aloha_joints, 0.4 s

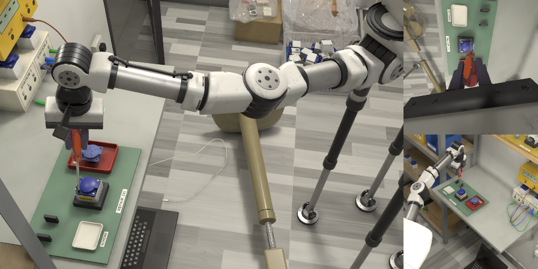R joints -18 99 74 35 -79 -97 83, 966 4 252, 17 0 -98, 97 -17 17, 22. Torso joints 679. Base. Camera 883 662 1066, -18 -59 -79, -96 29 0
[-0.312, 1.723, 1.290, 0.618, -1.381, -1.691, 1.444, 0.20, 0.679, 0.000, 0.000, 0.000]

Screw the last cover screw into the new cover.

[-0.313, 1.707, 1.272, 0.620, -1.367, -1.683, 2.355, 0.00, 0.679, 0.000, 0.000, 0.000]
